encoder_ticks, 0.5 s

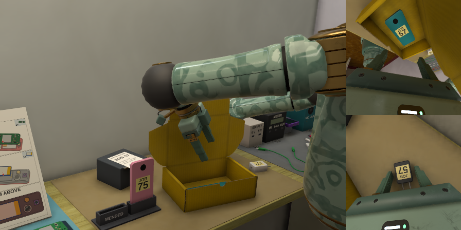R joints 54 16 -62 41 86 -50 -20, 622 -151 20, 38 38 -84, 70 -72 -1, 58. L joints 78 27 -93 83 128 -80 96, 444 53 160, -24 -41 -88, 45 -85 27, 82. Torso joints 456. Base. Camera -198 879 577, 66 -69 -30, -72 -69 4
2659,2236,1344,2519,3022,1483,1819,58,2930,2357,990,2989,3502,1136,3144,82,456,0,0,2048

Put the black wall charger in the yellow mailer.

2658,2243,1340,2535,3013,1481,1834,26,2940,2370,1032,2995,3527,1043,2942,82,456,0,0,2048
